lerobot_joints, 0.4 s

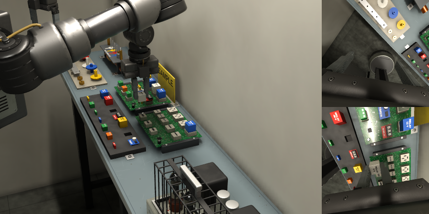R joints 105 23 -117 97 -67 11 -76, 544 -196 954, 0 1 -100, 86 -51 -1, 25. L joints 122 28 -123 92 -72 28 151, 565 266 1086, 0 0 -100, 0 -100 0, 110. Torso joints 756. Base. Camera -451 -1056 1619, 69 54 -48, 61 -79 -2
{"right_j1.pos": 104.9, "right_j2.pos": 23.0, "right_j3.pos": -116.9, "right_j4.pos": 96.8, "right_j5.pos": -67.4, "right_j6.pos": 11.4, "right_j7.pos": -76.3, "right_grip.pos": 22, "left_j1.pos": 122.3, "left_j2.pos": 27.6, "left_j3.pos": -123.1, "left_j4.pos": 92.4, "left_j5.pos": -72.0, "left_j6.pos": 27.6, "left_j7.pos": 150.8, "left_grip.pos": 100, "t1.pos": 755.8, "forward.pos": 0.0, "left.pos": 0.0, "turn_left.pos": 0.0}

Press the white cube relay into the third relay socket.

{"right_j1.pos": 106.2, "right_j2.pos": 33.5, "right_j3.pos": -121.2, "right_j4.pos": 92.4, "right_j5.pos": -67.4, "right_j6.pos": 12.7, "right_j7.pos": -91.3, "right_grip.pos": 0, "left_j1.pos": 122.3, "left_j2.pos": 27.6, "left_j3.pos": -123.1, "left_j4.pos": 92.4, "left_j5.pos": -72.0, "left_j6.pos": 27.6, "left_j7.pos": 150.9, "left_grip.pos": 100, "t1.pos": 755.8, "forward.pos": 0.0, "left.pos": 0.0, "turn_left.pos": 0.0}
